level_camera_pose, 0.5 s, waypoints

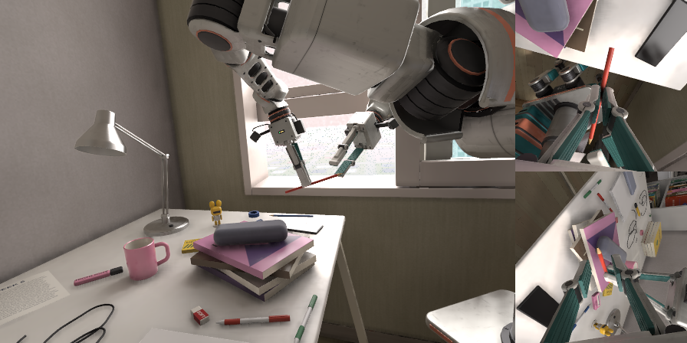R 215 145 781, -66 58 -48, -41 -81 -41, 34. L 119 176 781, 29 95 -9, 30 0 95, 5. Camera 379, -2 18 98, 100 9 0
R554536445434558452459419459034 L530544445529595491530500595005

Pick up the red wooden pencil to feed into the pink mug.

R546542440 L530544445529595491530500595000
